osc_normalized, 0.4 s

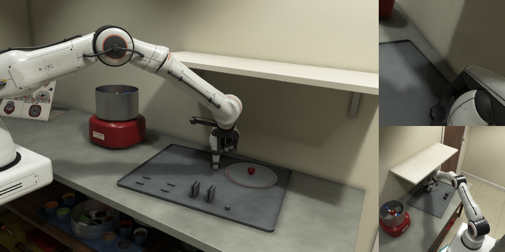R 733 -339 829, 0 1 -100, 91 42 0, 17, tips 22 39 176, 22 93 178, 9 62 102, -14 57 91, -30 56 82. Base. Camera -279 -826 1355, 81 49 -32, 54 -84 5

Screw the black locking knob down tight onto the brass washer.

[-0.010, 0.021, 0.108, 0.000, 0.000, 0.000, 0.97, 0.000, 0.000, 0.000, 0.000, 0.000, 0.000, 0.001, 0.003, -0.033, -0.005, 0.004, -0.031, -0.001, 0.009, -0.024, 0.000, 0.000, 0.000]
